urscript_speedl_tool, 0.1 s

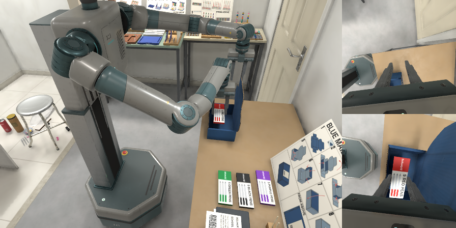R 223 712 869, 5 100 -1, 98 -5 -18, 52. L 347 634 1070, 1 100 4, 98 0 -19, 44. Base. Camera 1590, -2 64 77, 100 4 0

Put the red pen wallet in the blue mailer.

speedl(in_tool([-0.001, 0.003, 0.173, 0.00, 0.00, 0.00]), a=5) # right
rq_move(168) # right
speedl(in_tool([0.000, 0.000, 0.000, 0.00, 0.00, 0.00]), a=5) # left
rq_move(168) # left
set_base([0.000, 0.000, 0.00])
